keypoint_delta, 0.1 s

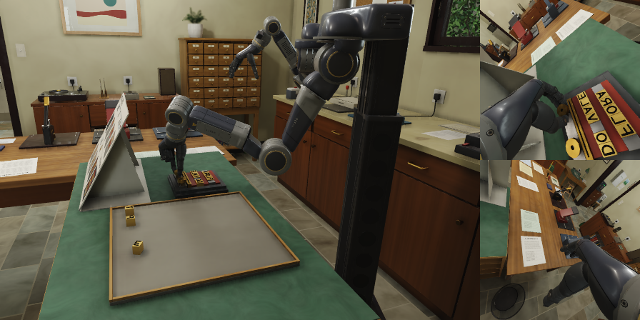R 20 135 1558, 0 100 0, -96 0 29, 96, tips 15 -12 123, 21 106 124, 4 106 125, -13 107 122, -28 104 102. L -195 397 1063, 2 100 -6, 41 -6 -91, 21, tips 14 -28 124, 24 -63 125, 7 -65 126, -10 -43 56, -22 -42 51. Base. Camera 446, 1 32 95, 100 -2 0

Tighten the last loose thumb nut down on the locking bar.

R500500500t500500500 L498500498512499502495500502t500503500i499497500m500497500r500500500l501501501 B500500500
